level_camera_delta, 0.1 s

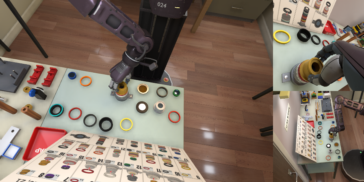R -21 531 293, 1 100 0, -79 1 -62, 36, tips 13 15 104, 20 64 105, 5 63 105, -9 36 47, -18 35 43. Base. Camera 621, 7 89 45, 100 -8 0

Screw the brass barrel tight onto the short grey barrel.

R499499501501551501485t504518496i499490498m500490498r500499501l500500500 B500500500
